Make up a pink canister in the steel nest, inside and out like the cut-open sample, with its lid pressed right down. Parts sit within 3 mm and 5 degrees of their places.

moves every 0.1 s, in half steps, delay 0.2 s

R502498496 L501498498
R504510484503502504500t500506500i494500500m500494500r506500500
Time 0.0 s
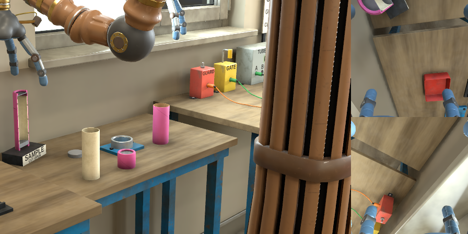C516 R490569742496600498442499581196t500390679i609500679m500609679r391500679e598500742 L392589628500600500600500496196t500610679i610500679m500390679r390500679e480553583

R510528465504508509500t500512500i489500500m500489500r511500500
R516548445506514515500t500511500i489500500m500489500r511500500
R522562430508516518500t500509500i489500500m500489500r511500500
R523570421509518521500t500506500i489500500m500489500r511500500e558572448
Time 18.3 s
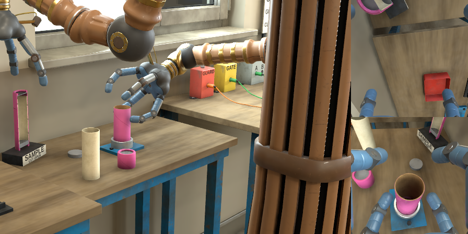C516 R467617681430543443474559577097t500442679i558500679m500558679r442500679e604558672 L392589627500600500600500496196t500610679i610500679m500390679r390500679e480553584

R475452479532490483500
R466472474531492485500
R459490471528492486500e444490531
R456502469527492485500
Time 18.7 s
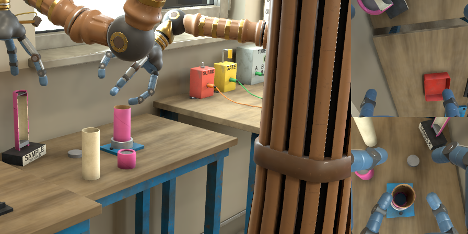C516 R463603678442567452474541588097t500442679i558500679m500558679r442500679e605555682 L392589628500600500600500496196t500610679i610500679m500390679r390500679e480553584

R457506467526494487500
R457508470526494489500
R459508471527494488500
R457508470527494488500
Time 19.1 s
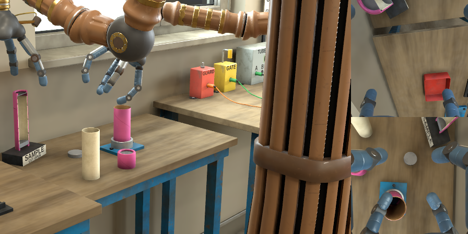C516 R453604672454581464473526593097t500442679i558500679m500558679r442500679e592552690 L392589627500600500600500496196t500610679i610500679m500390679r390500679e480553584

R457512467527494488500e409464528
R457520467528492486500
R457528470528492486500
R468554475528492486500
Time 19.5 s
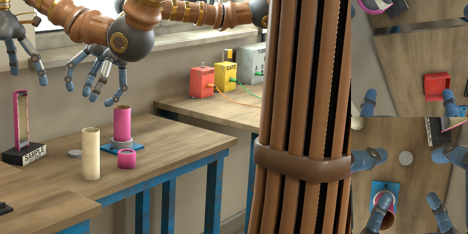C516 R444607666463590478470511595097t500442679i558500679m500558679r442500679e574545696 L392589628500600500600500496196t500610679i610500679m500390679r390500679e480553583

R480582482527492488500e421478477
R491598491524494490500e437486470
R499598497520496493500e451494464
R507584499515496494500e464498466
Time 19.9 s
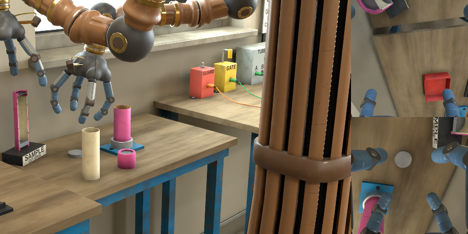C516 R436622661476597498464493593097t500442679i558500679m500558679r442500679e554538695 L392589627500600500600500496196t500610679i610500679m500390679r390500679e480553583

R508562502509498496500e473498474
R508534502505498498500
R506510501
hold
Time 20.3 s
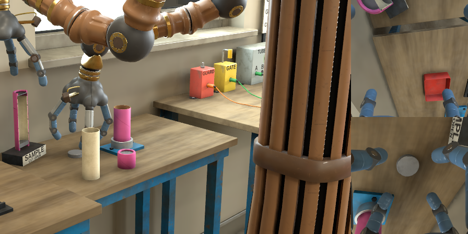C516 R436638661481598507461486591097t500442679i558500679m500558679r442500679e545537688 L392589627500600500600500496196t500610679i610500679m500390679r390500679e481553583

hold
hold
hold
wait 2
R504500502
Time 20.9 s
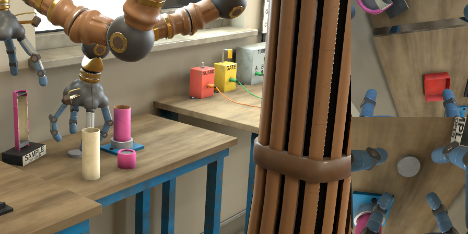C516 R436639661480598507461485591097t500442679i558500679m500558679r442500679e545538687 L392589627500600500600500496196t500610679i610500679m500390679r390500679e480553583

hold
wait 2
R502502501498500495500t500505500i495500500m500495500r505500500
R498508504497502489500
R494514503494502485500t500505500i495500500m500495500r505500500
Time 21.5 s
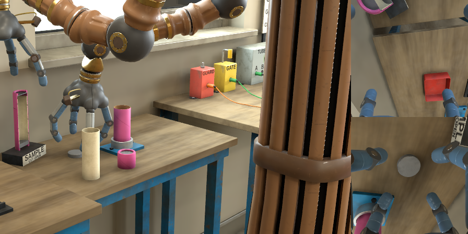C516 R436639662480598507461485591097t500442679i558500679m500558679r442500679e545538687 L392589627500600500600500496196t500610679i610500679m500390679r390500679e480553583

R491516504494500483500t500505500i495500500m500495500r505500500
R492516502494500483500t500505500i495500500m500495500r505500500
R494516503493500484500t500505500i495500500m500495500r505500500
R497518501494500490500t500505500i495500500m500495500r505500500
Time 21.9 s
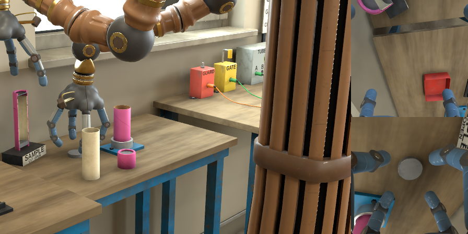C516 R435643662491600504460493591085t500448679i552500679m500553679r447500679e536533683 L392589627500600500600500496196t500610679i610500679m500390679r390500679e480553583

R500518500498500495500t500505500i495500500m500495500r505500500
R504516500t500505500i495500500m500495500r505500500
R504510502t500505500i495500500m500495500r505500500
R504508502t500505500i495500500m500495500r505500500
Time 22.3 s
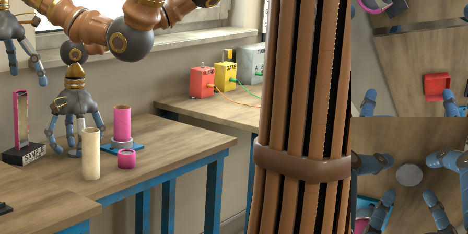C516 R434647662500600500460500592074t500454679i547500679m500548679r452500679e526529676 L392589627500600500600500496196t500610679i610500679m500390679r390500679e481553583

R504506500t500505500i495500500m500495500r505500500
R503502499t500505500i495500500m500495500r505500500
R504502500t500505500i495500500m500495500r505500500
Rt500505500i495500500m500495500r505500500
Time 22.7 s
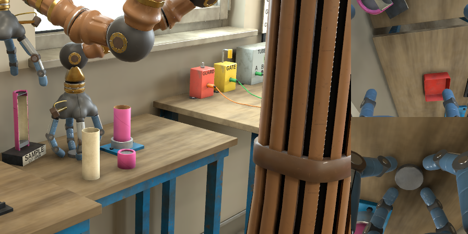C516 R434649663500600500460500592061t500461679i541500679m500541679r459500679e525529674 L392589627500600500600500496196t500610679i610500679m500390679r390500679e481553583

Rt500505500i495500500m500495500r505500500
Rt500505500i495500500m500495500r505500500
Rt500505500i495500500m500495500r505500500
Rt500505500i495500500m500495500r505500500
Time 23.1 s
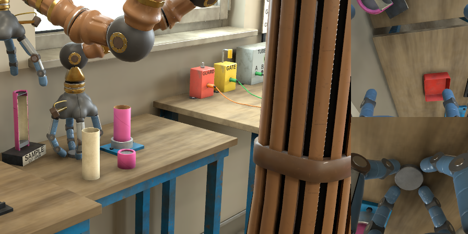C516 R434649663500600500460500592049t500467679i536500679m500536679r464500679e525529674 L392589627500600500600500496196t500610679i610500679m500390679r390500679e480553583

Rt500500499i495500500m500499500r505500500
Rt500502499i499500499m500498499r502500499
Rt500505498i495500497m500493497r506500497
Rt500507497i492500496m500491496r508500496
Rt500506498
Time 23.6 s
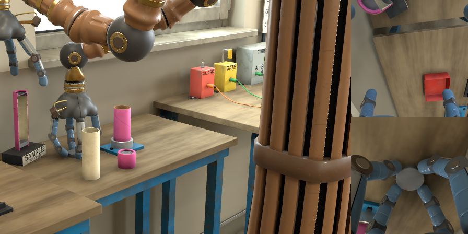C516 R434649663500600500460500592044t500470679i532500679m500533679r468500679e525529674 L392589627500600500600500496196t500610679i610500679m500390679r390500679e480553583

R504498500
R510476499
R514450499
R521426500e533502557
R528414499
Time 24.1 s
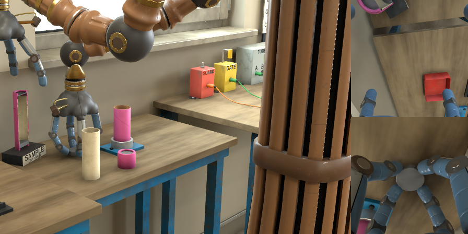C516 R435646662500600500460500592042t500471679i531500678m500533679r469500679e527529676 L392589627500600500600500496196t500610679i610500679m500390679r390500679e480553583

R534410505501498498500
R539412508
R546416516499498497500e543500551
R554426525499496497500e547500551
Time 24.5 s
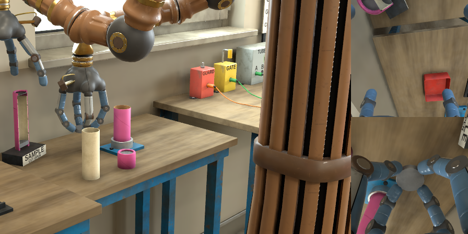C516 R440628663499600501459499591042t500471679i531500678m500533679r469500679e537531689 L392589627500600500600500496196t500610679i610500679m500390679r390500679e480553583

R564440537499496497500e556504547
R571454546499494497500e564508542
R574472552499494497500e567508537
R571486550501494498500e563508530
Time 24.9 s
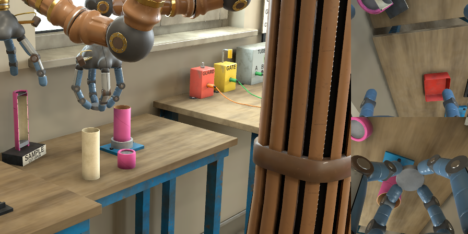C516 R452613669499600500457499590042t500471679i531500678m500533679r469500679e550533700 L392589627500600500600500496196t500610679i610500679m500390679r390500679e480553583

R557496543e549504523
R542502532500498496500
R523504517
hold
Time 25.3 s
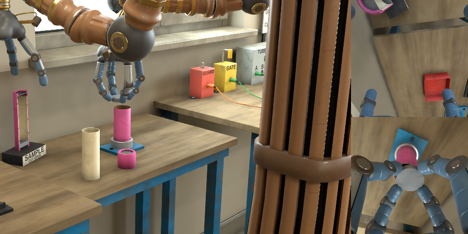C516 R466610679499600501453499588042t500471679i531500678m500533679r469500679e566536707 L392589627500600500600500496196t500610679i610500679m500390679r390500679e480553583

hold
hold
hold
R504508500
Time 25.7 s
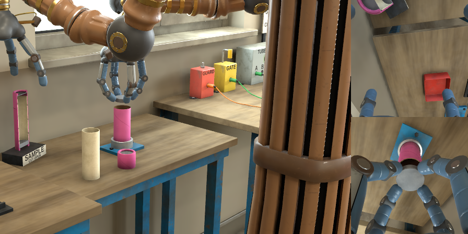C516 R467611681500600500453500588042t500471679i531500678m500533679r469500679e568536707 L392589627500600500600500496196t500610679i610500679m500390679r390500679e480553583

R504520500499500502500
R503520499
R502514501
R501510498
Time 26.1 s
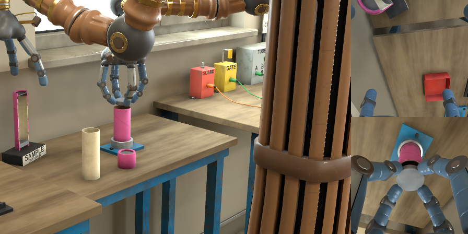C516 R467614681500600500453500588042t500471679i531500678m500533679r469500679e568536707 L392589627500600500600500496196t500610679i610500679m500390679r390500679e480553583

R501510498
R503510499
R502508501
R502504501
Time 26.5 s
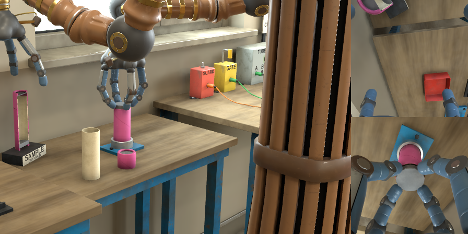C516 R467616680500600500453500588042t500471679i531500678m500533679r469500679e568537706 L392589627500600500600500496196t500610679i610500679m500390679r390500679e480553583

hold
hold
Rt500503499i497500499m500496499r504501499
R503502499t500499500i499500500m500499500r501500500
Ri501500500m500501500r499500500
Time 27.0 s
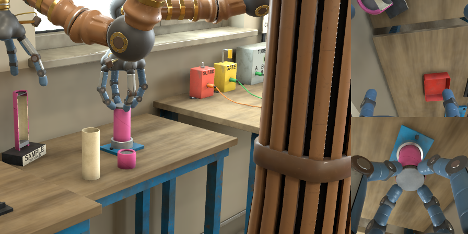C516 R467617681500600500453500588042t500471679i531500678m500533679r469500679e568538705 L392589627500600500600500496196t500610679i610500679m500390679r390500679e480553583

Rt500498500i502500500m500502500r498500500
Rt500498500i503500500m500502500r498500500
R503498499500498500500t500497500i503500500m500503500r497500500
R505490498500492504500t500489500i510500500m500509500r491500500
R506482489500486512500t500485500i514500500m500515500r486500500
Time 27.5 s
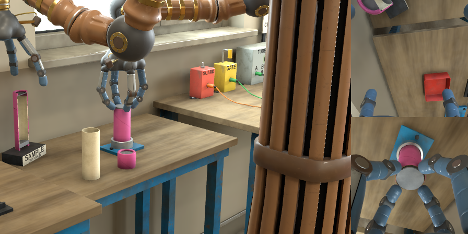C516 R467617681500600500453500588046t500469679i532500678m500534679r467500679e568538705 L392589627500600500600500496196t500610679i610500679m500390679r390500679e480553583

R501478464501480519500t500487500i513500500m500513500e526504507
R495478438502476522500m500506500e520506502
R486482417503478520500e502508488
R482488401500480516500e486512476
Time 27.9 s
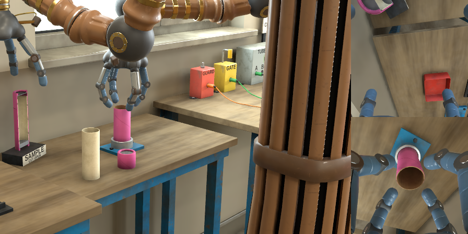C516 R467615679494600500447497584069t500456679i543500678m500545679r457500679e573538707 L392589627500600500600500496196t500610679i610500679m500390679r390500679e480553583

R478492394499482513500e477512471
R479494397501484514500e471512470
R479492397501486514500e469510469
R481494398499486513500i499500500e468510467
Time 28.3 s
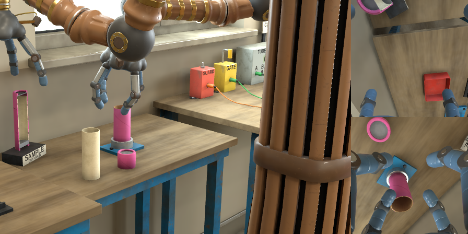C516 R463612660480598499434488574077t500452679i549500679m500548679r452500679e571541702 L392589627500600500600500496196t500610679i610500679m500390679r390500679e480553583

R480494400499486513500e467510464
R481494405499486513500e468508467
R486494426500488512500
R489496449500492509500
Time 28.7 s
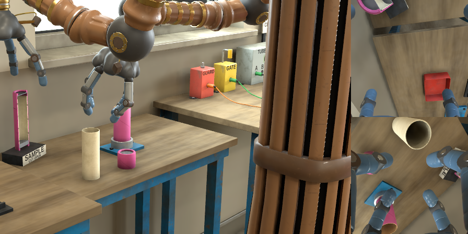C516 R457610634470595497427479566077t500452679i548500679m500548679r452500679e564543695 L392589627500600500600500496196t500610679i610500679m500390679r390500679e480553583

R497498473
R502498492
hold
hold
